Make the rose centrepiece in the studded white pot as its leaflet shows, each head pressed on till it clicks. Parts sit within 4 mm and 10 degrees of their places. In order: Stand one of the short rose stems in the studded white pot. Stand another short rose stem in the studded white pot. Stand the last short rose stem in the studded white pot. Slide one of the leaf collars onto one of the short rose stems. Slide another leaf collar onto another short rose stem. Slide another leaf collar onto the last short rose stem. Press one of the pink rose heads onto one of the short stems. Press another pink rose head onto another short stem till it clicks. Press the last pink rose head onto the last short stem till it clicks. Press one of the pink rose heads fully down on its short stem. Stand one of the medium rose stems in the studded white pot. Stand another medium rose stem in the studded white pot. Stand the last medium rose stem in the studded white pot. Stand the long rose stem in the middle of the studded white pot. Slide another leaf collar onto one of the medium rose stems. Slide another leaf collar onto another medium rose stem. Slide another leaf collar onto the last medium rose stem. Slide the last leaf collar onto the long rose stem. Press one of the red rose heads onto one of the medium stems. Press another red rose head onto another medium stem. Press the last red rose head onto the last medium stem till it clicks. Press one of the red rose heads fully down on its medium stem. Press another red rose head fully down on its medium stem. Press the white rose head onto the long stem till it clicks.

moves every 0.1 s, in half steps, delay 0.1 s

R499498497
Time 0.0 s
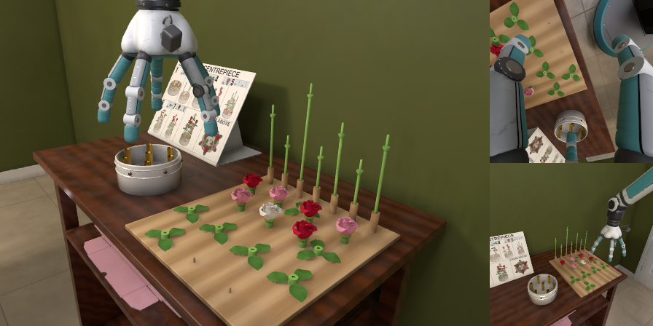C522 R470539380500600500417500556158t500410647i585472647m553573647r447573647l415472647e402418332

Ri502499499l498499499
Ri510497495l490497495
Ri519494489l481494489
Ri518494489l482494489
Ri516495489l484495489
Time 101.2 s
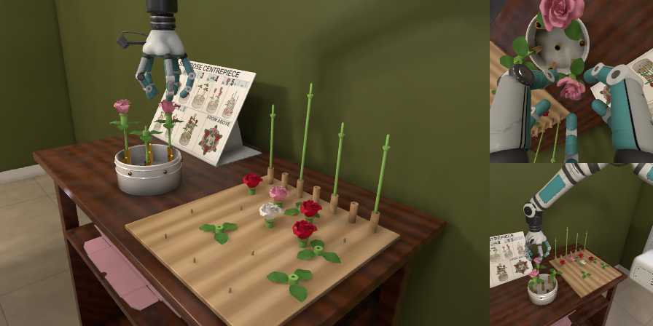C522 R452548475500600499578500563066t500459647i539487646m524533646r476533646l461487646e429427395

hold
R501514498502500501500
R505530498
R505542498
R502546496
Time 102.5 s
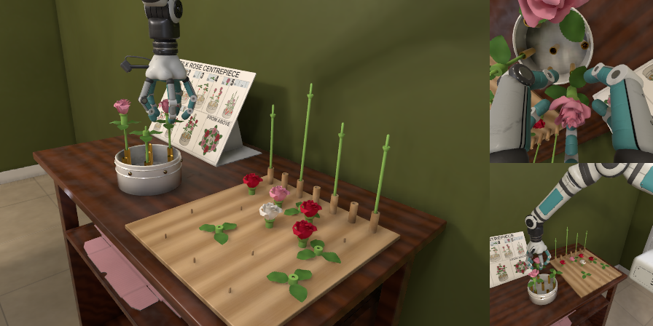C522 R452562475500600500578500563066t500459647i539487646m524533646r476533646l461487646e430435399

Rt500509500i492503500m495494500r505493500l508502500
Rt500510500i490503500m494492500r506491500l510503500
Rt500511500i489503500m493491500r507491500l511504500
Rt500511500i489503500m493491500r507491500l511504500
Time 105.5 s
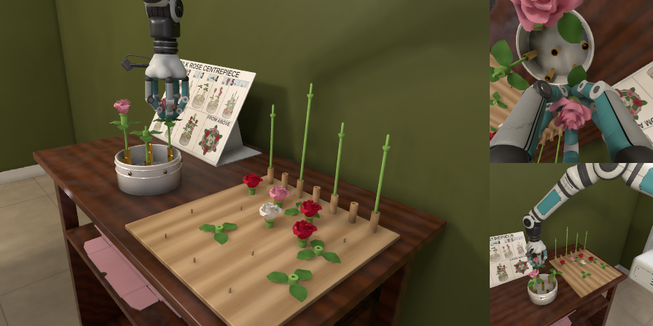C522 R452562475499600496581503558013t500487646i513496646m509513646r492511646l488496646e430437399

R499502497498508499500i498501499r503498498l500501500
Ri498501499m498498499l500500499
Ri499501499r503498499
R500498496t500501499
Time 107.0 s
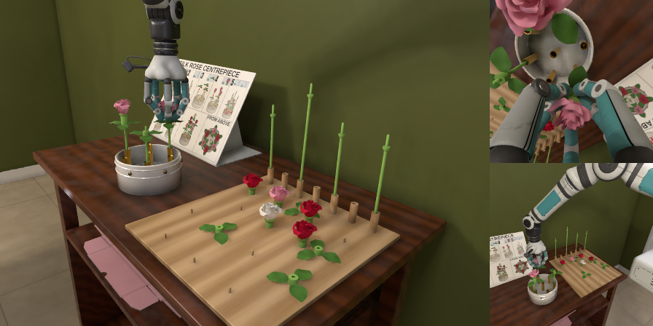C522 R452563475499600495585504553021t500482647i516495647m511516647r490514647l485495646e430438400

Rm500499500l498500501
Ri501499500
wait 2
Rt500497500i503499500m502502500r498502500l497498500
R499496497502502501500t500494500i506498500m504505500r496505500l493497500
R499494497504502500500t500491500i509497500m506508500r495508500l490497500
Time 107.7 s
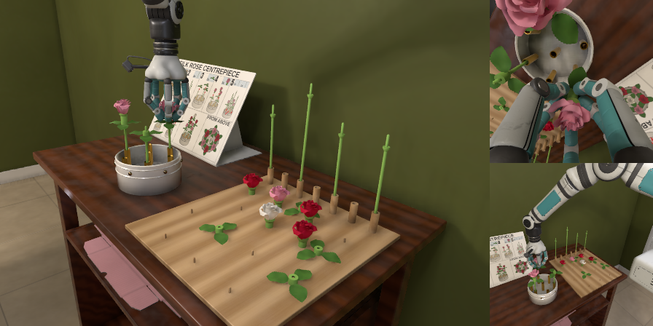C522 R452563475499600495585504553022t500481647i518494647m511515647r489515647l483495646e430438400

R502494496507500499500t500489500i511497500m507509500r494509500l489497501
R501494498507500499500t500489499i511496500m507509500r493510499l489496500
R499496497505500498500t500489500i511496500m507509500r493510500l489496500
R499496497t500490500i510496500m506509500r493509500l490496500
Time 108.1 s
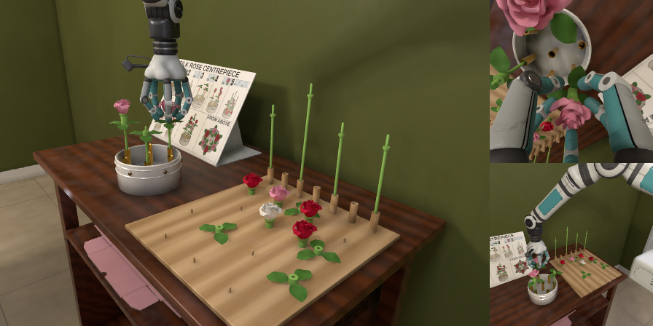C522 R452562475499600499585501552045t500469647i528491646m518524647r483524647l471491647e430436399

R499494497
R501486498i504499500l496499500
R500478496r499501500
R500468496
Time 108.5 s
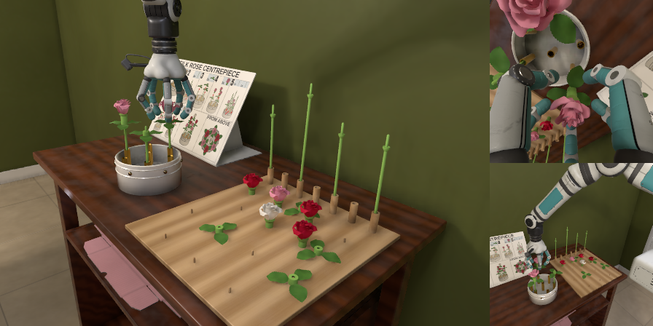C522 R452561475500600500585500553066t500459647i538487646m524533647r476533647l462487647e430433398

R499462497
R499460497
R499458497
R499464497
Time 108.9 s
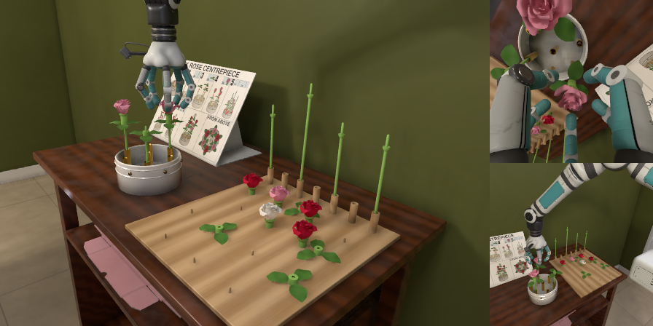C522 R452554475500600500585500553066t500459647i539487646m524533647r476533647l461487647e429430396

R501474498
R502486496
hold
hold
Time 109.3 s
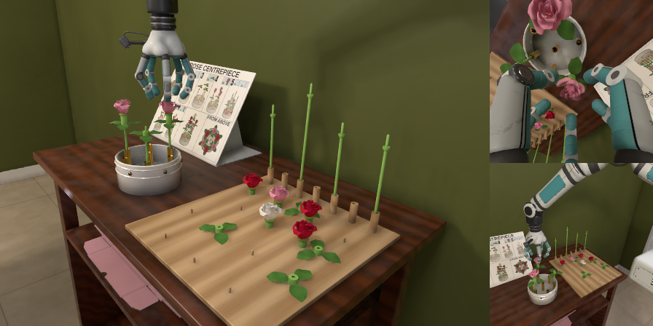C522 R452548475500600500585500553066t500459647i539487646m524533647r476533647l461487647e429427395

R499498497
R499500497
R501514498
R504528497502498501500
R504540497
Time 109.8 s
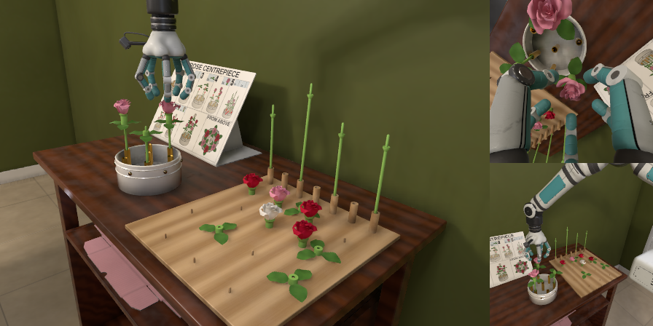C522 R452550475500600500585500553066t500459647i539487646m524533647r476533647l461487647e429428395

R502546496
R499544497
R500536496
R500518496
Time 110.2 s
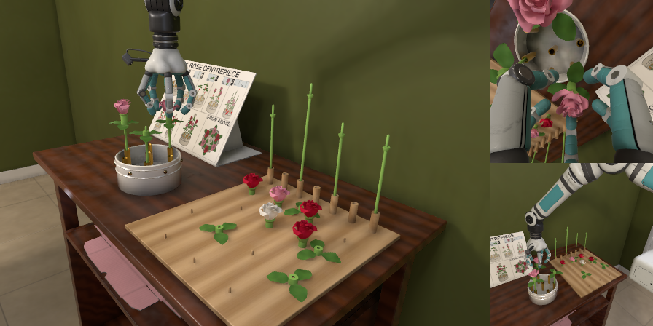C522 R452560475499600500585501553066t500459647i539487646m524533647r476533647l461487647e430434398

hold
hold
Rt500502500i499501500m499498500r501499500l501501500
Rt500506500i495502500m497496500r503496500l505502500
Rt500509500i492503500m495493500r505493500l508503500
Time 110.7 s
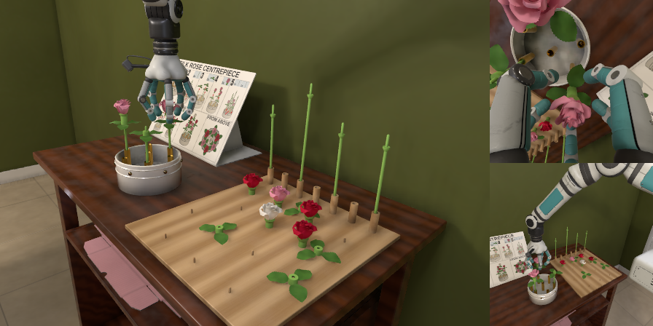C522 R452562475499600500585500553064t500460647i538488646m523532647r476533647l462488646e430435398

Rt500510500i490503500m494491500r507491500l510503500
Rt500511500i489503500m493491500r507490500l511503500
Rt500511500i489503500m493490500r507490500l511503500
Rt500511500i489504500m493490500r507490500l512504500
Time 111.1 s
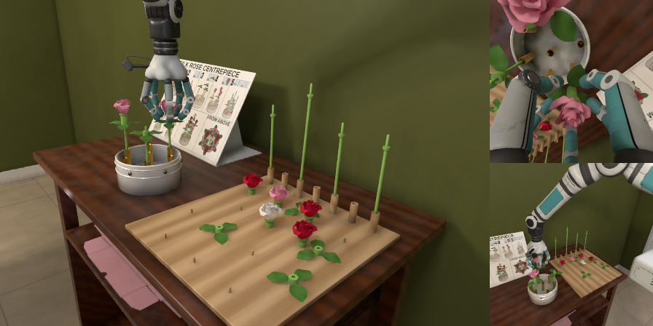C522 R452562475499600500585500553043t500471647i529491647m518524647r482524647l471491647e430435398

Rt500511500i488504500m493490500r507490500l512504500
Rt500509500i489504500m493491500r507491500l511504500
Rt500504498i494502497m496495497r504495497l506502497
Rt500507496i491503494m494492494r506492494l509503494
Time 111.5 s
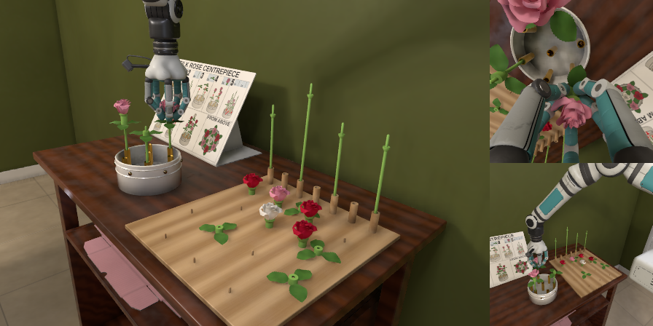C522 R452562475499600500585500553017t500484647i516495647m510514648r490513648l484495647e430435398

Rt500509495i490503493m492490492r508490492l510503493
Rm493491494r507492494l508503495
R499498497t500506497
hold
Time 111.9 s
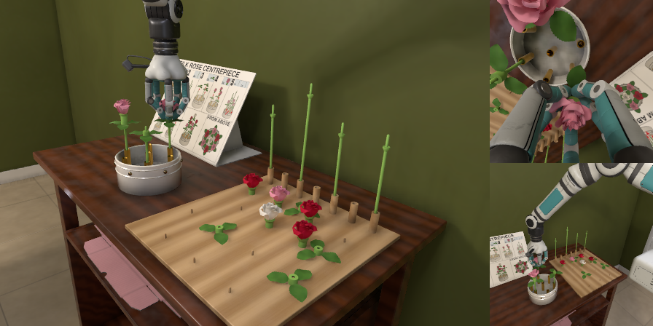C522 R452562475499600501585500553011t500487645i513495645m508512646r492511646l488496645e430435398

hold
hold
R498496499498500499500
hold
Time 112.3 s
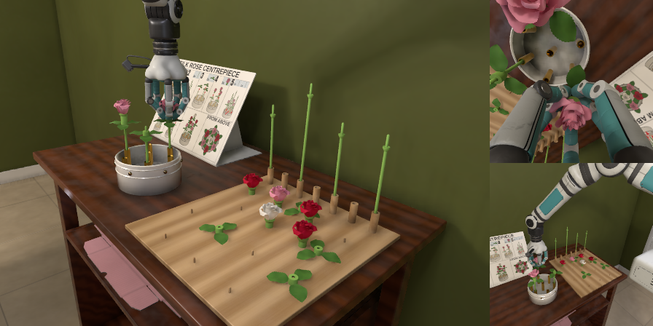C522 R452562475499600501585500553011t500487645i513495645m508512646r492511645l488496645e430435398

R498496499493500501500
R499496497490500502500
R499498497493500501500
hold
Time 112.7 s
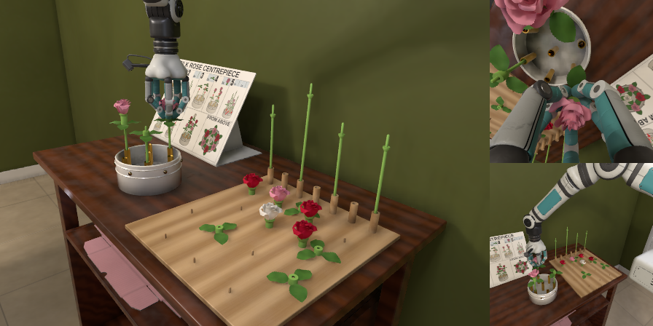C522 R452562476499600496585503553012t500487645i513496645m508512646r492511645l488496645e430437400

R500496496499500502500
hold
R499498497
Rt500505498i494503497m495492495r505493496l506502497
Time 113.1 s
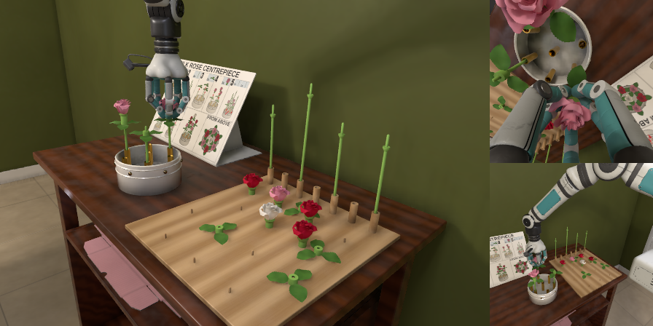C522 R452562476499600495585503553012t500487645i513496645m508512646r492511645l488496645e430438400

R498502495t500503498i496502498m496494496r504495497l503501498
R496506494t500502499i498502499m497495497r503497498l502501499
Rt500501499i499501500m498496498r502498499l501500500
Ri500501500m498497499l499500500
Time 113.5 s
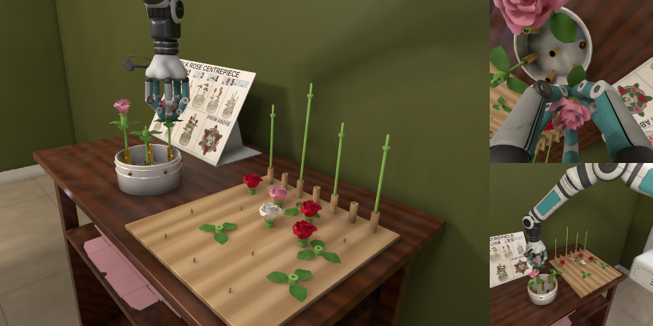C522 R452563475499600495585503553012t500486646i513496645m509512646r491511646l488496645e430438400

R500498496m499498499r501499499
Rt500501499i501500500l499500500
Rt500501500r501500500
R500498496m500498499
Rt500501500m500499500
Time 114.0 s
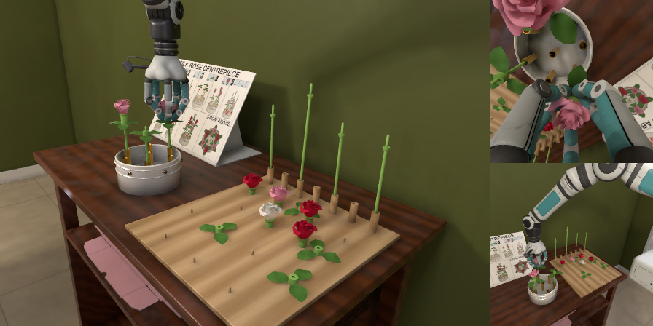C522 R452563475499600495585504553014t500485646i515496646m509512646r491512646l486495645e430438400

R500498496
hold
Rr500500499
hold
Rt500501500r500499500
Rt500501500m500499500r500500501
Rt500499500m500501500
Ri501500500m501501500l499500500
Rt500499500i502499500r500501500l498499500
Rt500499500m501501500l499500500
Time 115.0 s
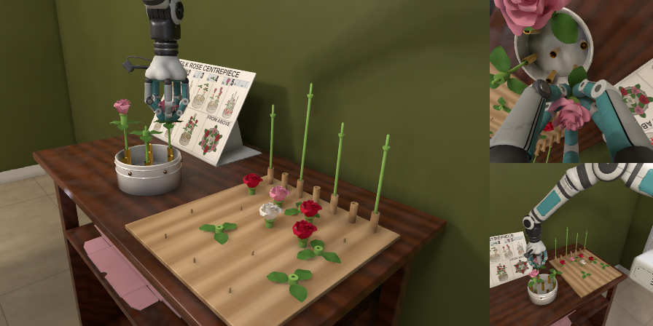C522 R452563475499600495585504553017t500484647i515496646m510514646r490513647l486496645e430438400

Ri501500500
Rt500499500r499501500
R500496496t500495500i504499501m503504500r497504500l496498501
Rt500491500i507497501m505506500r495507500l492497501
R499494497503500499500t500489500i510496501m506509500r493509500l489496501
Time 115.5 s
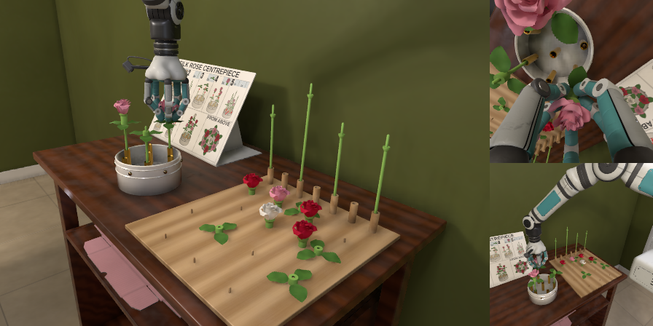C522 R452563475499600495585504553023t500481647i518495646m512516646r489515647l483495646e430438400

R499494497507500499500t500489500i511496500m507510500r493510500l487496501
R499496497508500497500t500489500i512496500m507510500r493510500l487496500
R499496497505500498500t500489500i512496500m507510500r493510500l488496500
R499494497t500491500i510497500m506508500r494508500l490497500
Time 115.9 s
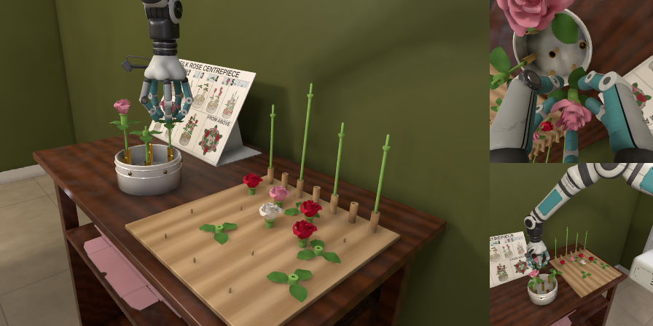C522 R452563475500600499585501553051t500467647i531490647m520527646r481527647l469490646e430436399

R502492496i506498500
R501488498
R499480497
R499470497
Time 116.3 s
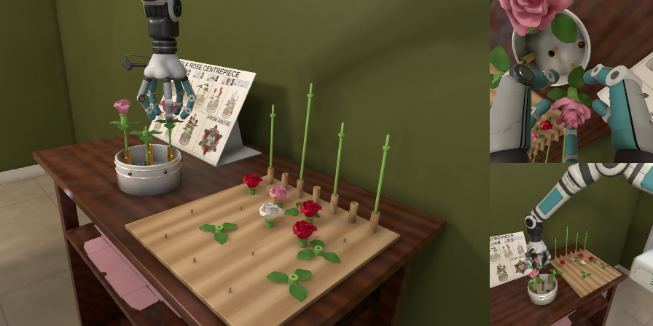C522 R452561475500600499585501553065t500460647i538488647m524533646r476533647l461488646e430435398

R499460497
R500458496
R499458497
R499466497
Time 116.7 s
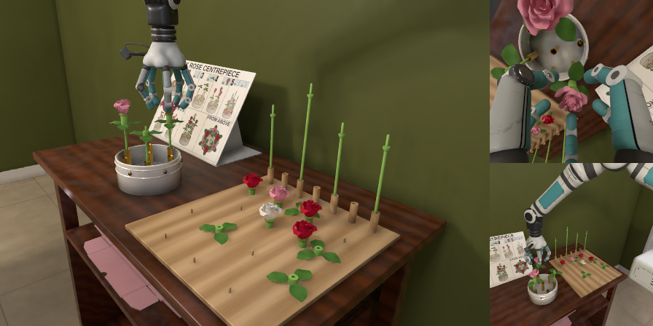C522 R452553475500600499585500553066t500459647i539488647m524534646r476533647l461487646e429429396

R501474498
R502486496
hold
R499496497
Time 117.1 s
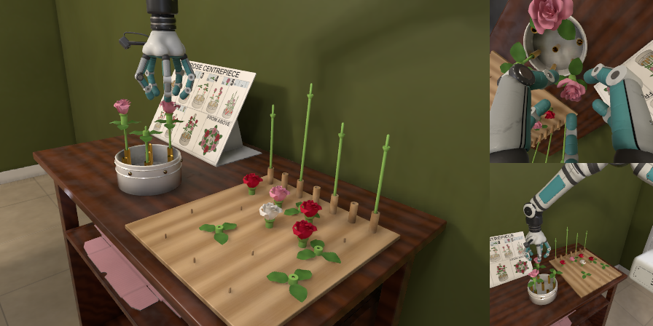C522 R452549475500600499585500553066t500459647i539488647m524534646r476533647l461487646e429427395

hold
R499500497
R504514497503500499500
R507528499
R505540498
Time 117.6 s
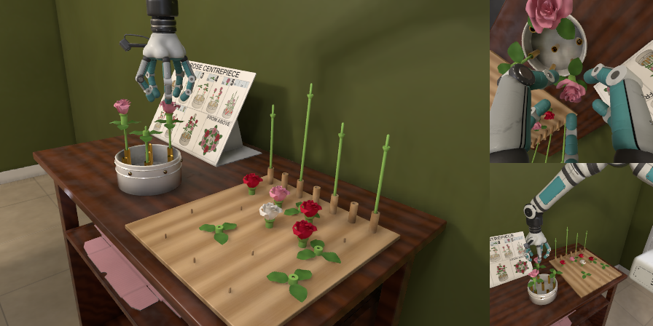C522 R453552475500600500585500553066t500459647i539488647m524534646r476533647l461487646e429429396

R502546496
R499542497
R499532497
R499518497
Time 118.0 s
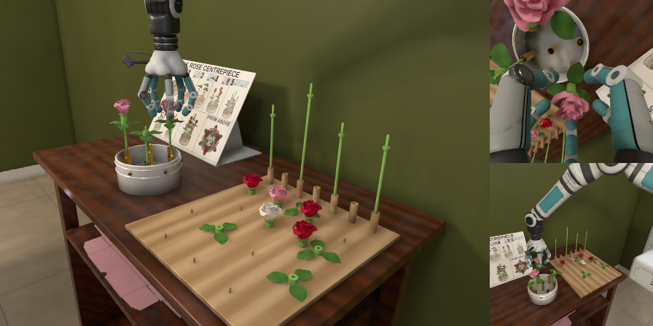C522 R453561475500600500585500553066t500459647i539488647m524534646r476533647l461487646e430434398

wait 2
Rt500502500i498500500m499499500r501498500l501500500
Rt500505500i495501500m497496500r503496500l505501500
Rt500509500i492503500m495494500r505493500l508503500
Rt500510500i490503500m494492500r506491500l510503500
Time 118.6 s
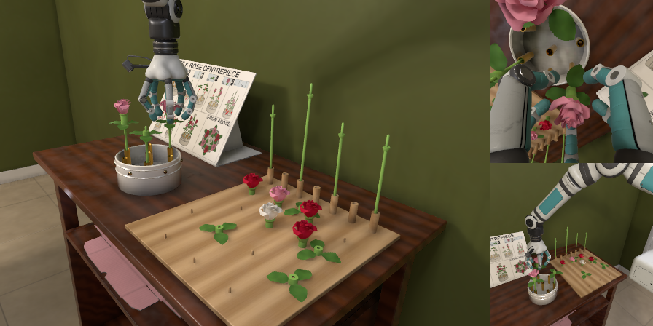C522 R453562475500600500585500553060t500463647i536488647m523531646r478531647l463488647e430435399

Rt500511500i489504500m493491500r507491500l511504500
Rt500511500i489504500m493491500r507490500l511504500
Rt500511500i488504500m493490500r507490500l512504500
Rt500511500i488504500m493490500r507490500l512504500
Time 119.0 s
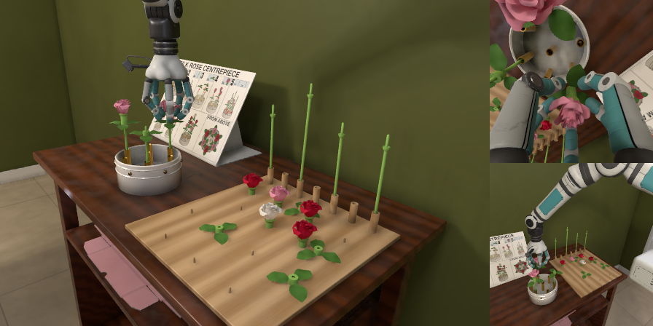C522 R453562475500600500585500553034t500476647i524493647m515522647r485520647l476492647e430435399

Rt500508500i489503500m493490500r507491500l512504500
Rt500506499i494502499m497495499r504495499l506502499
Rt500504499i495501499m497495499r503496499l505501499
Rt500503498i494502496m497496497r504495496l504501497
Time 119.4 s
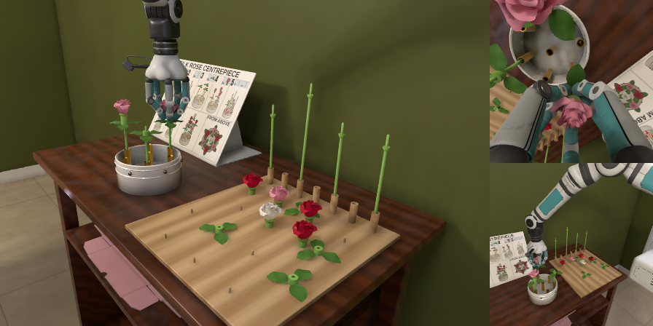C522 R453562475500600500585500553015t500486647i514495648m510513647r491512648l487496647e430435399

Rt500506497i490504494m494492495r506491494l508502495
Rt500508495i486505491m492489492r509488491l511504493
Ri487505492r508490493
hold
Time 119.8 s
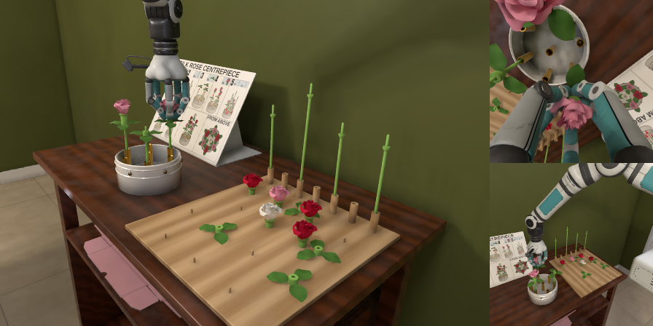C522 R453562475500600501585499553011t500488645i513495647m509512646r492511646l489496645e430435399

Rl510503494
Rt500506497
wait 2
R497496496
R494494495497500501500
R495494496494500504500
R499496497489500504500
hold
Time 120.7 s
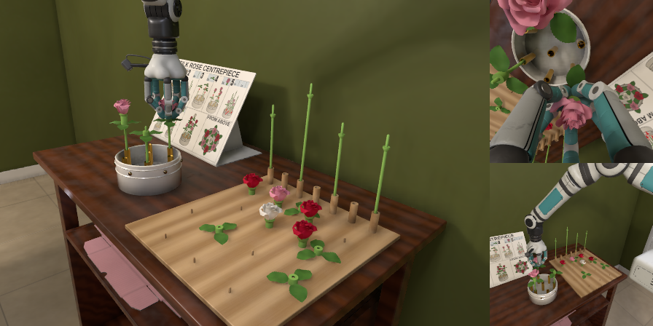C522 R452562475499600498585502553012t500487646i513496646m509512646r492511646l489496645e430437399

R497498496
hold
hold
R498502495499504502500t500505498i489504494m494491495r508492495l508502496
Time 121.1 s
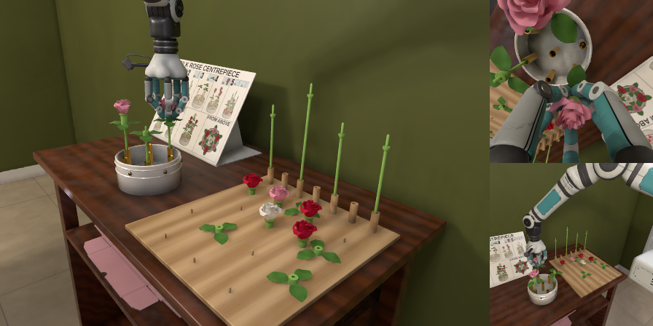C522 R452562475499600496585503553012t500487646i513496646m509512646r491511646l489496645e430437399

R498504495499506502500t500504498i492503495m496494496r507494496l505502497
Rt500503499i493503497m497495497r506496497l504501498
Rt500502499i494502497m497496498r505496497l502500499
Rt500501499i495502497m498496498r504497497
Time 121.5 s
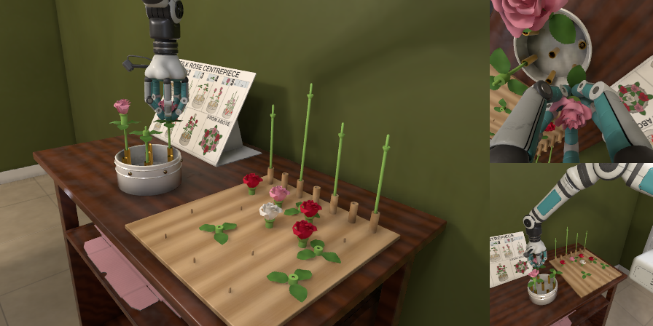C522 R452563475499600496586503551013t500486646i514496647m509513646r492512647l489497646e430437400

Rt500501499i495502498m498497499r503497498l501500500
Ri497501499m498498499r502498499
Rt500501500i499500500m499499500r501499500l501500500
Ri500500499m501500500r501500500l500500499
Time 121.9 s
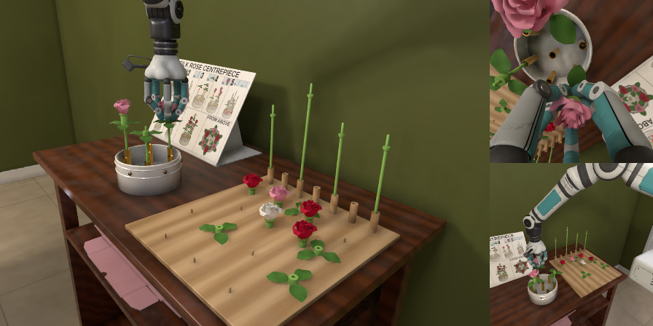C522 R452563475498600496586503551015t500485647i514496647m509513647r491512647l488496646e430437400

Rt500500499i501500500m501500500r500501500
Rt500500499m501501500l499500500
R499498497t500499500i501500500r499501500l498499500
Rt500498500i502499499m501502499r499502499l497499500
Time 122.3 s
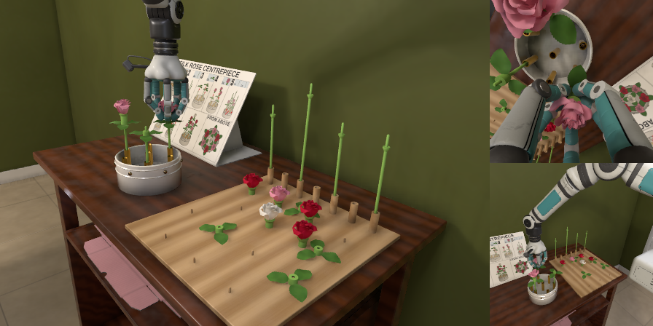C522 R452563475498600495586504551017t500484646i515496647m511515647r491513647l487496646e430438400

Rt500497500i502499500r499502499l498499500
Rt500498500r499501500
Rm500500501l499499500
Rr499500500l498499501
